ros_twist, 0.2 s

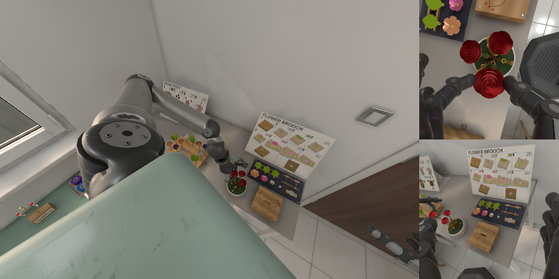R 474 -236 442, 55 71 -44, 68 -69 -24, 126, tips 0 -75 145, 23 74 147, 0 74 147, -23 74 147. L 386 202 210, 29 -28 -92, -89 -44 -15, 31, tips 0 25 145, 23 -77 145, 0 -23 146, -23 -78 145. Base. Head 49 52. Camera 102 57 865, 40 46 -79, 76 -65 0

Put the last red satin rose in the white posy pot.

right_twist: {linear: {x: 0.002, y: -0.001, z: -0.001}, angular: {x: 0.00, y: 0.00, z: 0.00}}
right_gripper: {position: 0.126}
right_thumb: {thumb_x: 0.000, thumb_y: 0.000, thumb_z: 0.000}
right_index: {index_x: 0.000, index_y: 0.000, index_z: 0.000}
right_middle: {middle_x: 0.000, middle_y: 0.000, middle_z: 0.000}
right_ring: {ring_x: 0.000, ring_y: 0.000, ring_z: 0.000}
left_twist: {linear: {x: 0.001, y: -0.005, z: -0.029}, angular: {x: 0.02, y: -0.07, z: 0.00}}
left_gripper: {position: 0.016}
left_thumb: {thumb_x: 0.000, thumb_y: 0.000, thumb_z: 0.000}
left_index: {index_x: 0.000, index_y: 0.000, index_z: 0.000}
left_middle: {middle_x: 0.000, middle_y: 0.000, middle_z: 0.000}
left_ring: {ring_x: 0.000, ring_y: 0.000, ring_z: 0.000}
cmd_vel: {linear: {x: 0.000, y: 0.000}, angular: {z: 0.00}}
head: {pan: 0.00, tilt: 0.00}
